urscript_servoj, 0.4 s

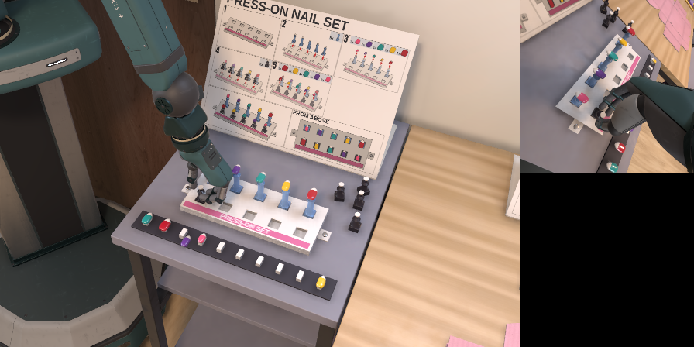R joints -34 43 115 8 2, 426 262 32, -34 -20 -92, 78 48 -39, 16, tips 15 30 124, 24 62 125, 6 59 124. Torso joints 650. Base. Camera 1100 -26 828, -59 37 -72, 51 86 2
servoj([-0.5848, 0.7491, 2.0089, 0.1399, 0.0378])
rq_move(213)
set_thumb([0.015, 0.030, 0.124])
set_index([0.024, 0.062, 0.125])
set_middle([0.006, 0.059, 0.124])
set_torso([0.650])
set_base([0.000, 0.000, 0.0000])

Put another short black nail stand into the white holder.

servoj([-0.6199, 0.6796, 1.9317, 0.2594, 0.0111])
rq_move(169)
set_thumb([0.015, 0.023, 0.124])
set_index([0.024, 0.071, 0.125])
set_middle([0.006, 0.070, 0.125])
